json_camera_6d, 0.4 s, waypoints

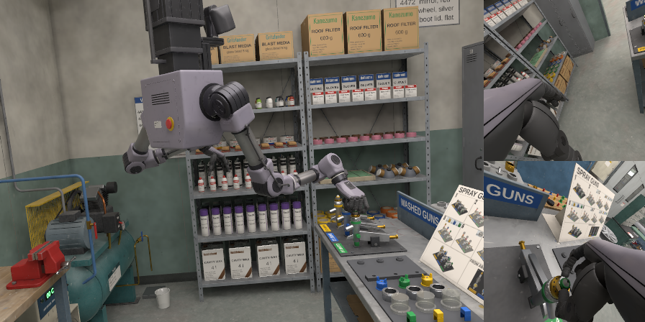R 447 211 1543, 6 99 15, 64 8 -77, 7, tips 14 30 109, 22 60 109, 5 45 63, -12 43 55, -28 40 51. L -117 54 1986, 8 99 13, -76 14 -63, 96, tips 15 12 123, 26 -105 124, 5 -106 125, -16 -106 122, -40 -102 103. Base. Camera 583, -8 -99 -13
{"right": {"position": [0.447, 0.211, 1.543], "rotation": [0.769, -0.144, 0.623, 0.636, 0.078, -0.768], "gripper": 0.007, "thumb": [0.014, 0.030, 0.109], "index": [0.022, 0.060, 0.109], "middle": [0.005, 0.045, 0.063], "ring": [-0.012, 0.043, 0.055], "little": [-0.028, 0.040, 0.051]}, "left": {"position": [-0.117, 0.054, 1.986], "rotation": [0.646, 0.049, -0.762, -0.759, 0.143, -0.635], "gripper": 0.096, "thumb": [0.015, 0.012, 0.123], "index": [0.026, -0.105, 0.124], "middle": [0.005, -0.106, 0.125], "ring": [-0.016, -0.106, 0.122], "little": [-0.040, -0.102, 0.103]}, "base": [0.000, 0.000, 0.000]}

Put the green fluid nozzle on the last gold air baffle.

{"right": {"position": [0.445, 0.211, 1.545], "rotation": [0.997, -0.068, -0.044, -0.034, 0.153, -0.988], "gripper": 0.000, "thumb": [0.017, 0.042, 0.104], "index": [0.021, 0.048, 0.102], "middle": [0.005, 0.045, 0.063], "ring": [-0.012, 0.043, 0.055], "little": [-0.027, 0.040, 0.050]}, "left": {"position": [-0.117, 0.054, 1.986], "rotation": [0.646, 0.049, -0.762, -0.760, 0.143, -0.634], "gripper": 0.096, "thumb": [0.015, 0.012, 0.123], "index": [0.026, -0.105, 0.124], "middle": [0.005, -0.106, 0.125], "ring": [-0.016, -0.106, 0.122], "little": [-0.040, -0.102, 0.103]}, "base": [0.000, 0.000, 0.000]}
